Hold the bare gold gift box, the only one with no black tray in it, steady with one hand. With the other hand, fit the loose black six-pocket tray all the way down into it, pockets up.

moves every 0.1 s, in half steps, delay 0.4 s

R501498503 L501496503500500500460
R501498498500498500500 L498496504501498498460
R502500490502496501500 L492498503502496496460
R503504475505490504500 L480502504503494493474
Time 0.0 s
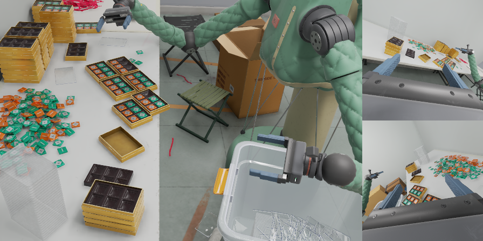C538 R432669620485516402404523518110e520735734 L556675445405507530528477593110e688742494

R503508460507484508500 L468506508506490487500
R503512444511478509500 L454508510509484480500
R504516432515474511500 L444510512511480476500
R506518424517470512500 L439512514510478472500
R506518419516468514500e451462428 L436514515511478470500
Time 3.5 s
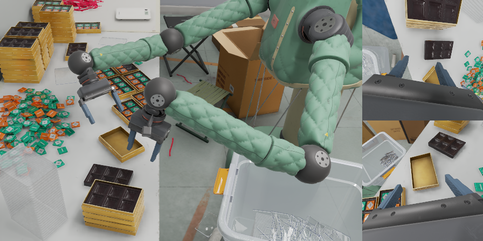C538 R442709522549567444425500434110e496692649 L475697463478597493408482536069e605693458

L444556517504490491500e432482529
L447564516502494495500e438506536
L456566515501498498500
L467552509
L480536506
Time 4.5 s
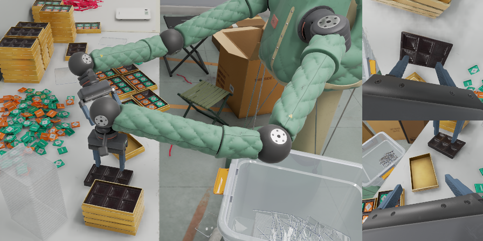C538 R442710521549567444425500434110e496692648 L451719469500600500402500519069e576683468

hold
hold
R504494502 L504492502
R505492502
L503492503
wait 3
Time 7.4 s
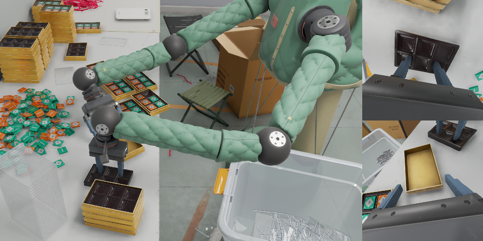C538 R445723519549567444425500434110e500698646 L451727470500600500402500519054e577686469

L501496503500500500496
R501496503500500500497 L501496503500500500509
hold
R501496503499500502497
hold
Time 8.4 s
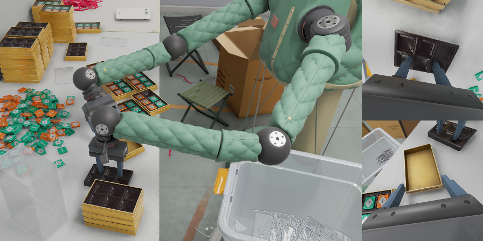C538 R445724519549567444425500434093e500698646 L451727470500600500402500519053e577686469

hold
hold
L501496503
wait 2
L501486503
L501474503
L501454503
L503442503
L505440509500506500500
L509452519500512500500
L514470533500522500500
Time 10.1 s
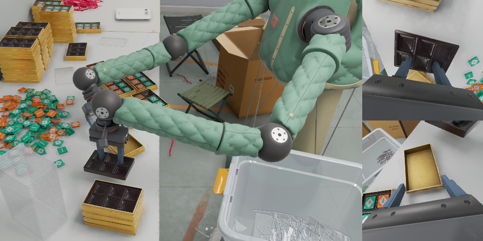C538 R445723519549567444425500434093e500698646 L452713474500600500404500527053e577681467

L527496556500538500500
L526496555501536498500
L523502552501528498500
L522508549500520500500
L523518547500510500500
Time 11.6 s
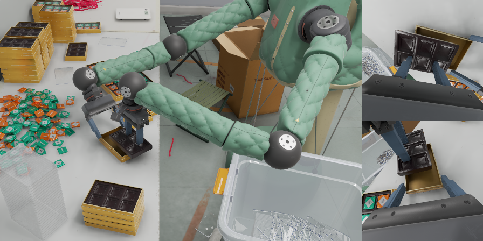C538 R445723519549567444425500434093e500698646 L467718505500600500434500575053e584686465

L471494516501500492500e452476520
L470496522e453482523
L472496527
L482500525
L492504514
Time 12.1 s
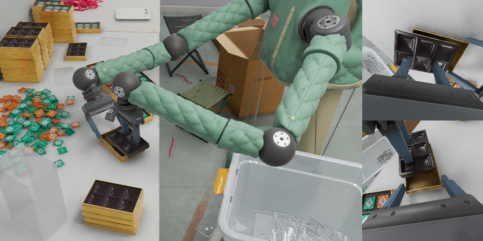C538 R445723519549567444425500434093e500698646 L463718506505600501434503575053e580685467

L498508505
L499506502
L499502502
L498498504
hold
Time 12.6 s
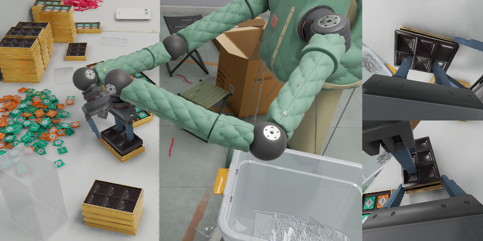C538 R445723519549567444425500434093e500698646 L458719510507600501434503575053e573682470

L498496504
L499498502
L501500503498500504500
L502502501
L502502501499500506500
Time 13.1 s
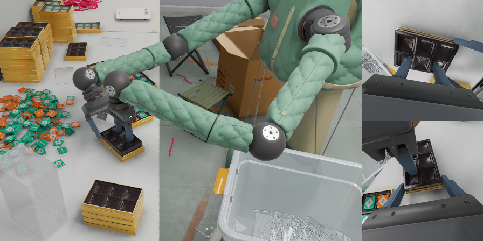C538 R445723519549567444425500434093e500698646 L457720511507600501434503575053e573683471

L502504501
L502504501499500506500
L502506501
L502506501498500504500
hold
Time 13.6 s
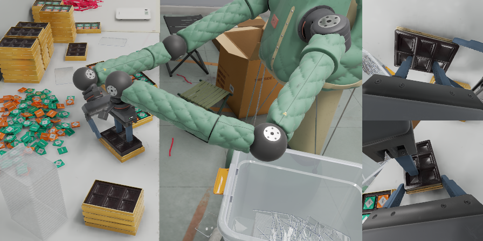C538 R445724519549567444425500434093e500698646 L457721511503600501434502575053e574683470

hold
hold
L502508501
L502514501
L502520501
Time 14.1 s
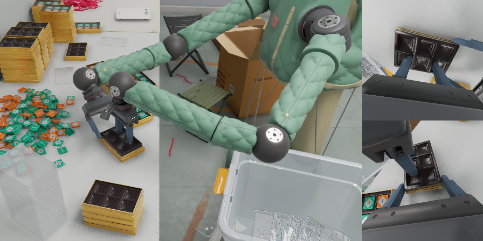C538 R445724519549567444425500434093e500698646 L457721511500600500434500575053e575684469

L502522501
L502526501
L502526501
hold
hold
hold
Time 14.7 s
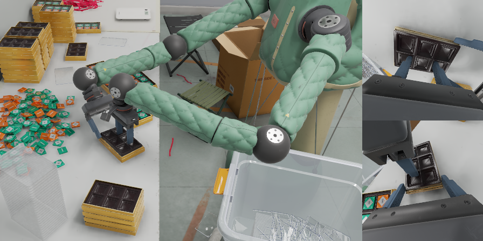C538 R445724519549567444425500434093e500698646 L457723511499600500434500575054e576685469

hold
hold
hold
L502508501
L502504501
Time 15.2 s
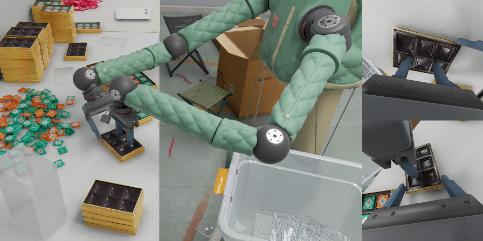C538 R445724519549567444425500434093e500698646 L457725511500600500434500575054e576685470

L502500501
L502498501500500500512
hold
L502496501
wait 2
L500488500
L497480497
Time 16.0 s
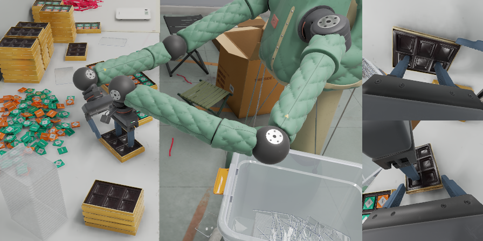C538 R445724519549567444425500434093e500698646 L457725511500600500434500575066e576685469

L485476489
L476484480
L469492475
L470500473
L481508485
L494516495
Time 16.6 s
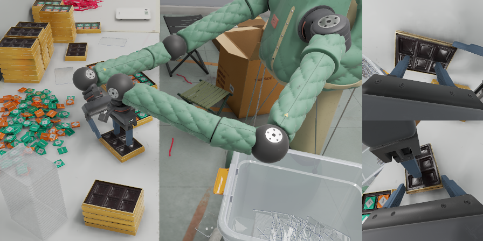C538 R445723519549567444425500434093e500698646 L455722509500600500434500575066e575684470

L502518501
L504514502
L504518502
L501518503
hold
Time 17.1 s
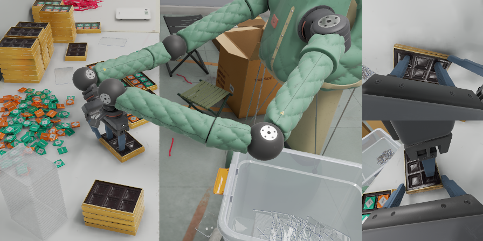C538 R445723519549567444425500434093e500698646 L450724504500600500434500575066e572683472

hold
hold
L503502503
R501496503500500500517 L503492503
L503470503
L504448502
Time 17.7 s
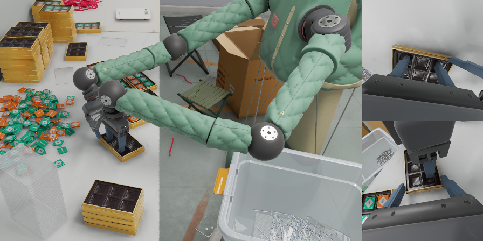C538 R445724519549567444425500434093e500698646 L450726504500600500434500575066e572684472

L510436498497500503500
L520438496492500507500
L535438490487500514500
R503494503 L550436485482500520500
R500488504 L559432481478500525500
R499480506 L562432480478500525500
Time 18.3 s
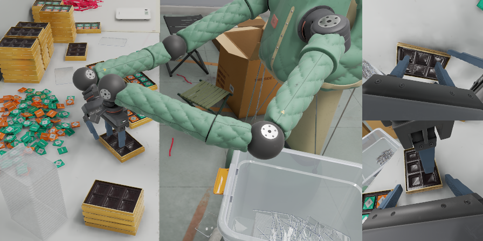C538 R445724519549567444425500434110e500698646 L451718504500600500434500575066e572681471

R496466509 L554440483481500522500
R492458514 L543452487486500518500
R484450521 L529466493490500513500
R479446528 L520478496492500507500
R470438537 L509490500
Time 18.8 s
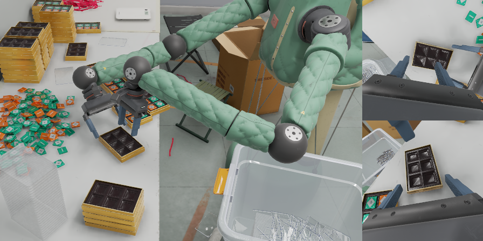C538 R445722519549567444425500434110e500698647 L463703500482597484434500575066e587675460

R466432542 L504494500
R469438541
R475448535
R482464525
R491476516
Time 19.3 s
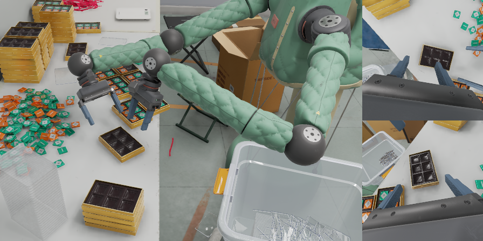C538 R440710525549567444425500434110e496692650 L470695497472593475434500575066e595672456

R497488507 L504496502
L504496502
hold
hold
R503496503
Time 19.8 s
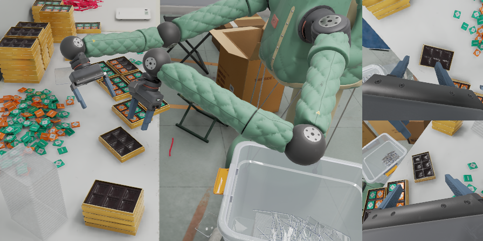C538 R434699532549567444425500434110e492686654 L470695497472593475434500575066e595672456

hold
L501496503
hold
hold
hold
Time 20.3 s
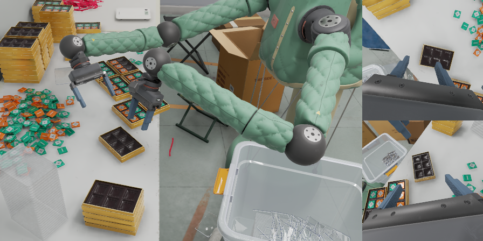C538 R433699532549567444425500434110e492686654 L470695497472593475434500575066e595672456

hold
hold
hold
hold
hold
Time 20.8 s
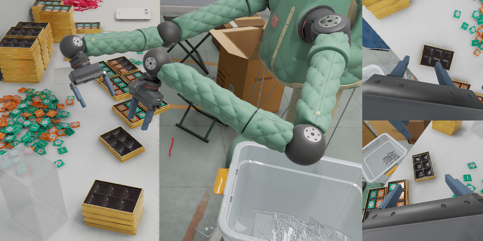C538 R433698532549567444425500434110e492686654 L470695497472593475434500575066e595672456

done
